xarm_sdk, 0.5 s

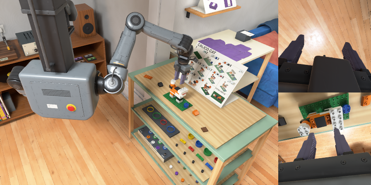R 291 -612 964, -3 4 -100, -80 -60 0, 44. L 535 176 603, 0 0 -100, 0 -100 0, 94. Base. Camera -851 -429 1755, 78 5 -62, 8 -100 2
right.set_servo_cartesian([291.2, -612.5, 963.6, -180.0, 3.1, -53.4])
right.set_gripper_position(396)
left.set_servo_cartesian([535.0, 175.7, 602.6, 180.0, 0.0, 0.0])
left.set_gripper_position(850)
base.move(0.0, 0.0, 0.0)

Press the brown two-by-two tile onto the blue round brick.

right.set_servo_cartesian([176.7, -680.3, 957.4, -179.9, 10.8, -60.7])
right.set_gripper_position(423)
left.set_servo_cartesian([534.3, 175.6, 602.2, 180.0, 0.0, 0.0])
